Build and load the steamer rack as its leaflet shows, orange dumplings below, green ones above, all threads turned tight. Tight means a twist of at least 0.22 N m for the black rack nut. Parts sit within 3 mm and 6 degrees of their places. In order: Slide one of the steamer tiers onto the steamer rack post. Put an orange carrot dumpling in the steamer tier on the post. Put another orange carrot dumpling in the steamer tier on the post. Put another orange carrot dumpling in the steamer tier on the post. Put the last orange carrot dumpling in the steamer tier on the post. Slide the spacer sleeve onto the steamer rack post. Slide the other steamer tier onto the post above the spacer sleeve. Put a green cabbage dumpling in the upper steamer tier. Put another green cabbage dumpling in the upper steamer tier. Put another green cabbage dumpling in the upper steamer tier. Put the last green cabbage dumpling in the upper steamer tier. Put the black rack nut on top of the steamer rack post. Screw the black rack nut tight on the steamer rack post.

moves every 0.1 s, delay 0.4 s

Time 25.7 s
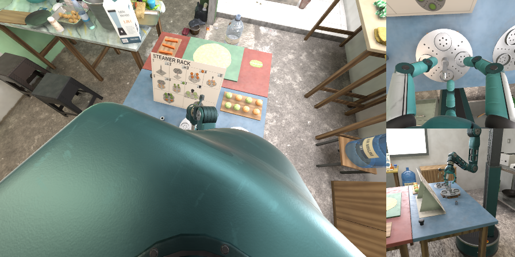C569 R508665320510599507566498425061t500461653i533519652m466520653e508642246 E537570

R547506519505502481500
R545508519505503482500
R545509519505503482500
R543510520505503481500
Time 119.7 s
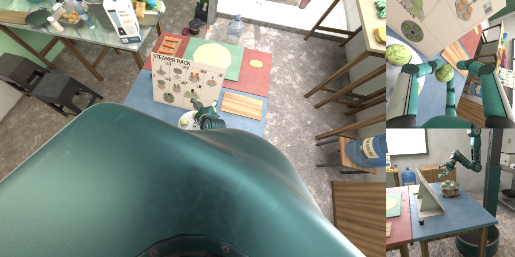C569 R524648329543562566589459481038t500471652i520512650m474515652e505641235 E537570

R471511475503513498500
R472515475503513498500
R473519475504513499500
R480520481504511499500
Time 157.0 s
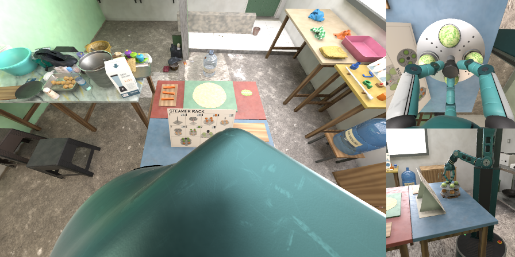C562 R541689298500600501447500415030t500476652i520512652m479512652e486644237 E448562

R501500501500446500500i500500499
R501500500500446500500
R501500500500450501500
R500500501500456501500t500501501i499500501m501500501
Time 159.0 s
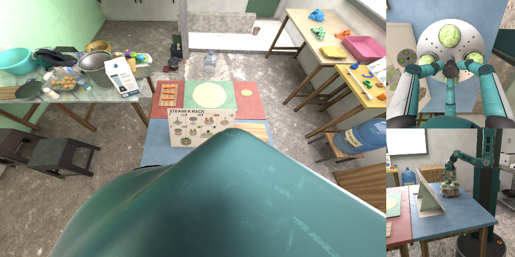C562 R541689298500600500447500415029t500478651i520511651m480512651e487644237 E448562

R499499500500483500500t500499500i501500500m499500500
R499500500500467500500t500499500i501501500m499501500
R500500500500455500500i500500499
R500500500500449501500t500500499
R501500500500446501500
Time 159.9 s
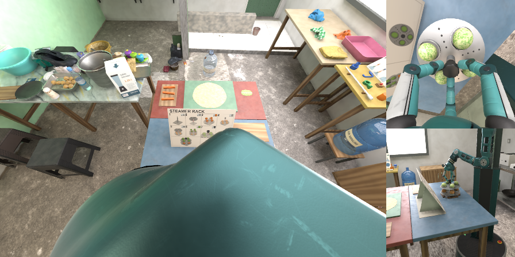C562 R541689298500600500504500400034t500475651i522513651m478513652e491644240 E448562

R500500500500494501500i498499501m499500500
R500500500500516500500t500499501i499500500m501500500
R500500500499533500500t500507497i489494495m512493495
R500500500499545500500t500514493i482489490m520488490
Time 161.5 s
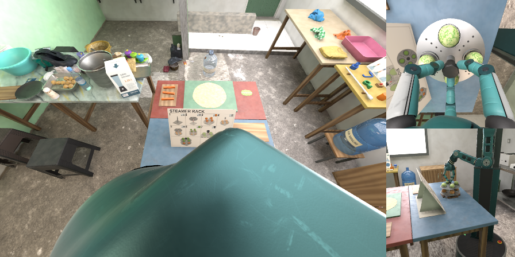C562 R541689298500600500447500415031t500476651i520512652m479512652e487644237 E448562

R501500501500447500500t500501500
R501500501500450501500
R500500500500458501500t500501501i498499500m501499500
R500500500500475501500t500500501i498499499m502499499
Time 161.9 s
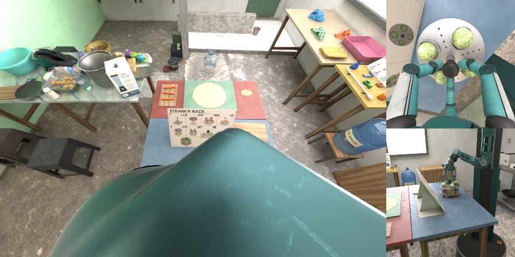C562 R541689298500600500494500400035t500474652i522513652m478513652e491644240 E448562

R500500500499494500500t500508497i488493495m512493495
R500500500499516500500t500516493i479488489m522488489
R500500500500533500500t500516492i479488488m522487488
R500500500500545500500t500511495i483490491m517490491
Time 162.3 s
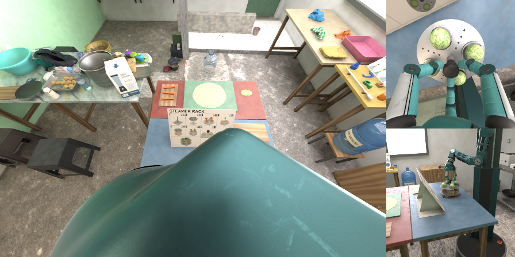C562 R541689298500600501568500426034t500475652i522513652m478513652e500643247 E448562

R499500500500551500500t500511495m518490491
R499500500500554500500t500513494i481489490m520489489
R499500500500553499500
R499499500500549499500
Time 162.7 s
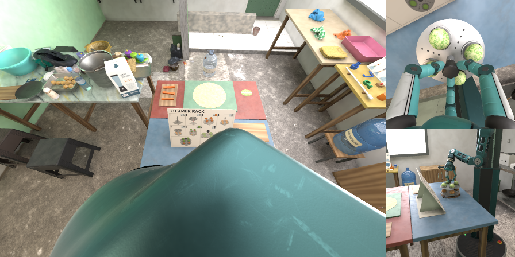C562 R541689298500600500556500417029t500477651i520511651m480512651e498643246 E448562

R499499500501542499500t500510496i485492493m515491493
R499499500501526499500t500503499i495497498m505497498
R499499500500507499500t500499500i501500500m499500500
R500500500499484500500t500499500m499501500
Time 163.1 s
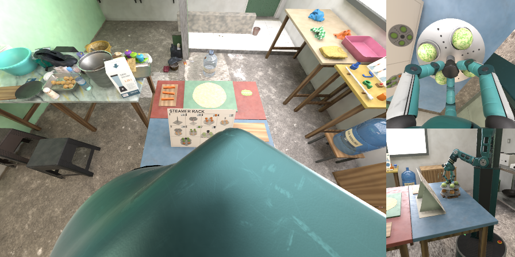C562 R541689298499600499484499401029t500477651i520511651m480512651e489644239 E448562

R500500500499467500500t500499500i501500500m499501500
R500500500500455500500
R500500500500448500500
R500500500500446501500t500500499i500500499
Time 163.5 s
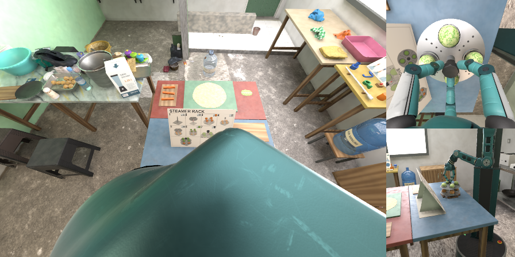C562 R541689298500600500448500415031t500476652i521512652m479512652e486644236 E448562

R501500501500447501500
R501500501500451501500
R500500500500458500500t500500502i502501501m501499501
R500500500500474500500t500501502m502499501
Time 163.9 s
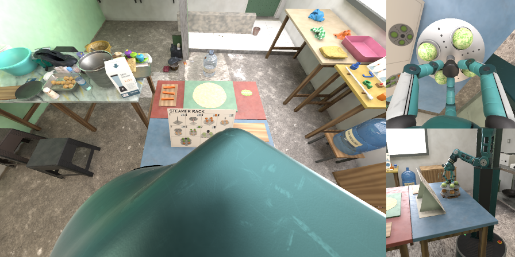C562 R541689298500600500504500400034t500475652i522513652m478513652e491644240 E448562

R500500500500493501500t500502501i502501501
R500500500500516500500t500508496i489493495m512493494
R500500500500534500500t500515493i479488490m522488488
R500500500500546500500t500508496i488493495m514492493
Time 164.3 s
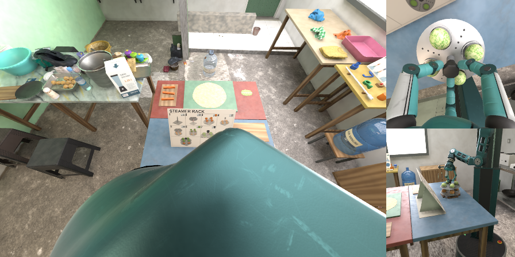C562 R541689298500600500568500426035t500475651i522513651m478513652e500643247 E448562

R500499500500551500500i490494496m512493494
R500499500500554499500t500509496i489493495m514492493
R500500500500554499500t500511495i487492494m516491492
R500499500500549499500t500512495i485491493m518489491
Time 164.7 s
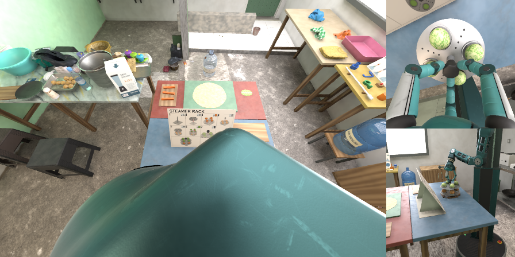C562 R541689298500600500556500417029t500477651i520512651m480512652e498643246 E448562

R500499500501542500500t500510496i488493494m514491493
R500499500501525500500t500503499i496498498m505497498
R500499500500507500500t500499500i501500500m499500500
R500500500500485500500t500499500i501501500m499501500
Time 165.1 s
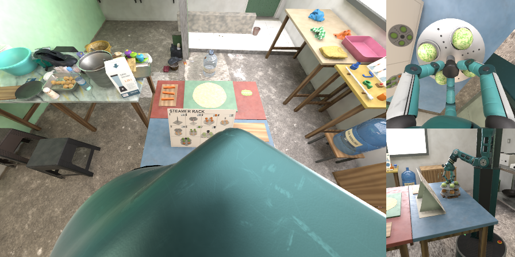C562 R541689298500600499493499400030t500477651i520512651m480512652e489644239 E448562

R499500500500467500500t500498500i501501500m499501500
R499500500500455500500
R500500500500448500500
R501500500500446500500
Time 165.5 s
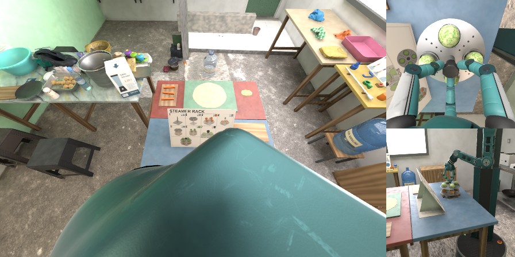C562 R541689298500600500448500415032t500476652i521512651m479512652e487644237 E448562

R501500501500446500500
R501500501500450501500
R500500500500458501500t500501501i500500501m502499500
R500500500500475501500t500503501i498499501m501500500
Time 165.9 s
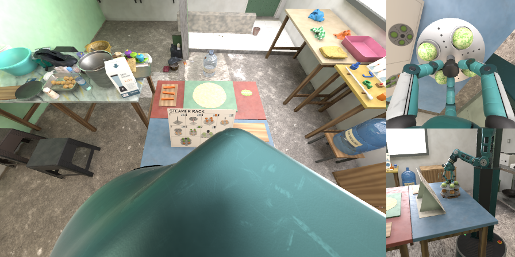C562 R541689298500600500504500400035t500474652i523513651m478513652e491644240 E448562

R500500500500493501500
R500500500499516500500t500501500i499500500m503498499
R500500499499534500500t500504498i495497498m508495497
R500500499500545500500t500508497i491495496m512493495
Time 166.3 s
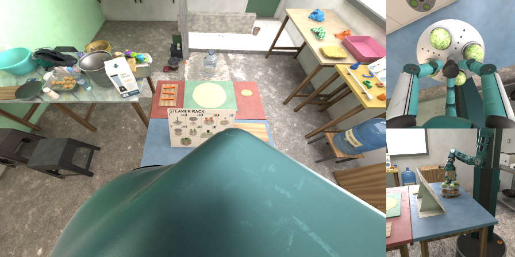C562 R541689298500600500568500426035t500474652i523513651m478513653e500643247 E448562

R500500500500551500500t500507497i492495496m510494496
R500500500500554499500
R500499500500553499500t500508496i492495496m510494495
R499499500500549499500i491494496m512493495
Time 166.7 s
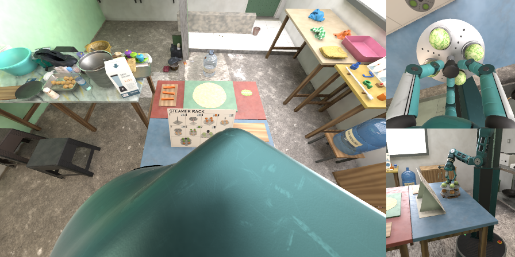C562 R541689298500600500562500421033t500476653i522513652m478513653e498643246 E448562

R500499500501543499500t500510496i489494495m513492494
R500499500501526499500t500511496i488492494m514492493
Rt500511495i487492493m515491492
Ri487492494m515491493
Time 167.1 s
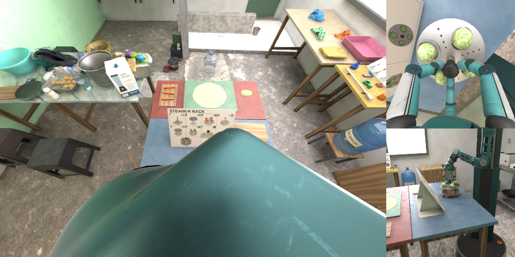C562 R541689298499600499484499401030t500477652i520512651m480512652e489644239 E448562

R500499500500500500500i488492494m514491493
Rt500508497i491494496m511494495
Rt500503499i497498499m504498499
R500499500500497500500t500499500i501500500m499500500
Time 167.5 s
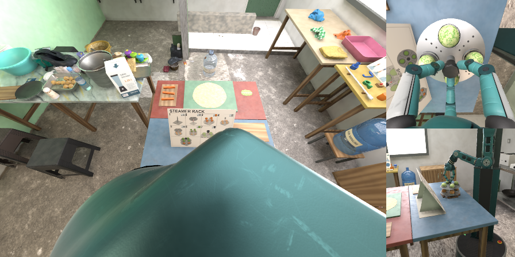C562 R541689298500600500447500415030t500477652i520512651m480512652e487644236 E448562

R500500500500483500500t500499500
R500500500499467500500t500498500i501501500m499501500
R500500500499455500500i501501500m499501500
R500500500500449500500
R500500500501446501500
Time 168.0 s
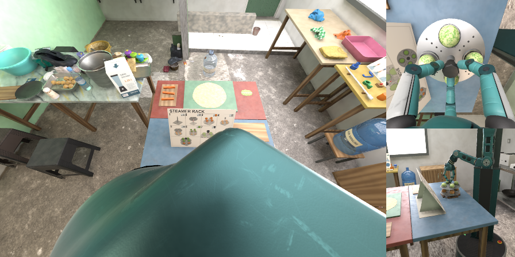C562 R541689298500600500450500413033t500476652i522513652m479512653e487644236 E448562

R501500500500447501500t500499500m499501500
R501500501500451500500
R500500501500457500500t500502500i499499500m503499500
R500500500500474501500i498499500m504498499
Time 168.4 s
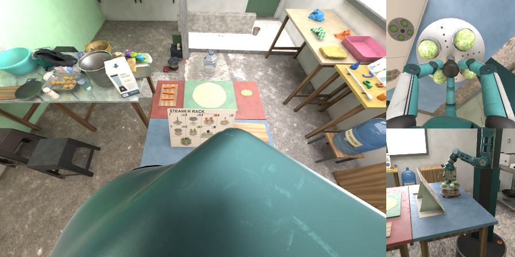C562 R541689298500600500513500401035t500474652i523513652m478513652e491644240 E448562

R500500500500493501500t500510496i488493495m514492494
R500500500499516500500t500517492i478487488m523487487
R500500500499533500500t500511496i486492493m516491492
R500499500500546500500t500508497i488493494m514492493
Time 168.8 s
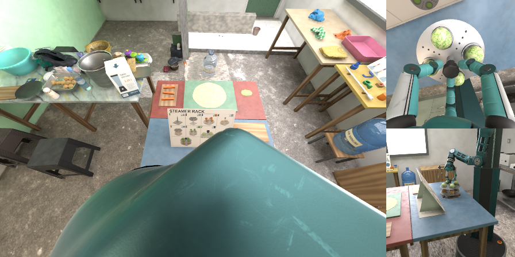C562 R541689298500600501572500430035t500474652i522513652m478513653e500643247 E448562

R500499499500552500500
R500500499500553499500t500510496i486492493m516491492
R499500499500553499500t500511495i484491492m518490491
R499499499500550499500t500513494i482490491m520489489
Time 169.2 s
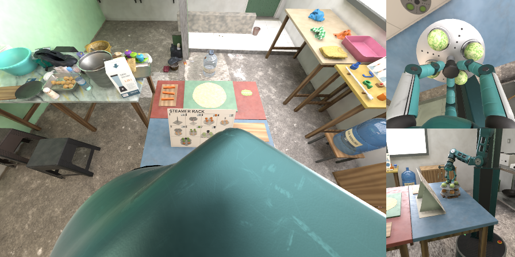C562 R541689298500600499549500413029t500478651i520512651m479512652e498643246 E448562

R499499500500543499500t500510496i487492494m515491493
R499499500501526499500t500503499i495497498m505497498
R499499500501506500500t500499500i501500500m499500500
R499500500500484500500t500499500m499501500
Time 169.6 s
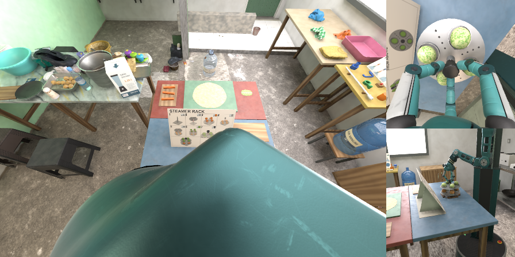C562 R541689298499600500475499403029t500478651i520512651m480512652e489644239 E448562

R499500500499467500500t500498500i501501500m498501500
R500500500499455500500
R501500500500449500500
R501500500500446500500i500500499
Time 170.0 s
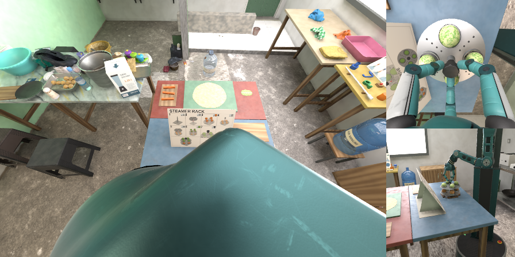C562 R541689298500600501448501415031t500476652i521512652m479512652e486644237 E448562

R501500500500446500500
R501500500500450501500
R500500500500458501500t500501501i500500501m502499500
R500500500500475501500t500503501i499499502m503498500
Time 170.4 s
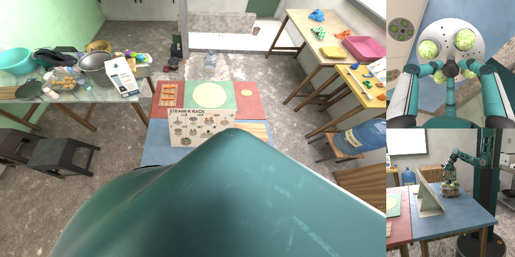C562 R541689298500600500513500401035t500474652i523513652m477513652e491644240 E448562

R500500500500494500500
R500500500500516500500t500501500i501500500m501500500
R500500500499533500500t500506497i493496496m509495496
R500500500499545500500t500507496i491495495m511494495
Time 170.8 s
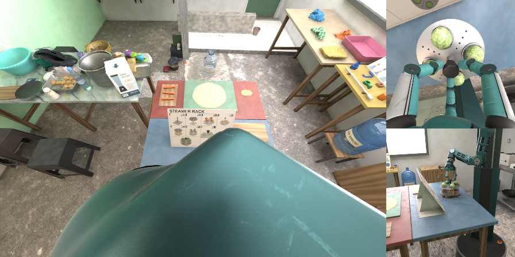C562 R541689298500600500568500427035t500475652i523513651m477513652e500643247 E448562

R500500500500551500500t500507497i492496497m509495496
R500499500501554499500t500507497i492495497m510494496
R500499500500554499500t500510496i489494495m512493494
R500499500500550499500t500511495i487493494m514492493
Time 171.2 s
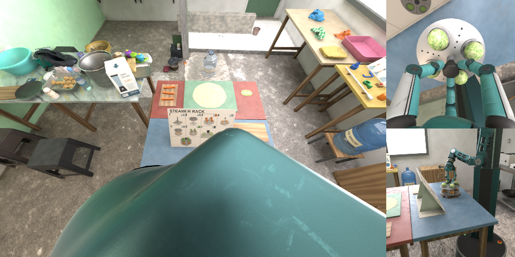C562 R541689298500600499549500413031t500477652i521512651m479512652e498643246 E448562

R500499500501542499500t500509497i490494496m511493495
R500499500501525499500t500503499i497498499m504498499
R500499500500507500500t500499500i501500500m499500500
R500500500500485500500t500498500i501501500m499501500
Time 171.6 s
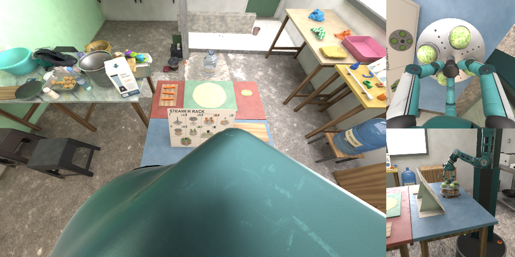C562 R541689298499600499475499403030t500477652i521512651m480512652e489644239 E448562

R500500500500467500500t500498500i502501500m498501500
R500500500500454500500
R500500500500448500500
R500500500500446500500t500499500m499501500
